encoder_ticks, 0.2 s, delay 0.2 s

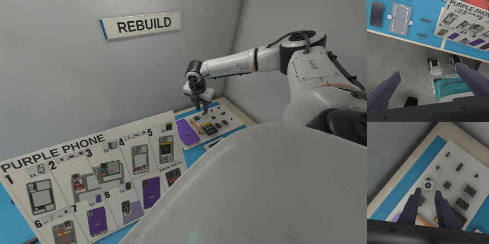R joints 100 76 -122 89 -110 71 104, 429 -592 64, 4 -36 -93, -99 -11 0, 32. L joints 160 33 -116 91 -34 107 -127, 328 177 509, 0 0 -100, 0 -100 0, 128. Torso joints 389. Base. Head -51 44. Camera 122 -64 562, 45 -56 -69, -78 -63 0
3181,2910,661,3062,800,2858,3228,32,3868,2424,728,3085,1663,3267,605,128,389,0,0,2048,1467,2549

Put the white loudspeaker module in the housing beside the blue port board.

3119,2885,651,3007,798,2783,3232,32,3868,2424,728,3086,1663,3267,605,128,389,0,0,2048,1468,2549
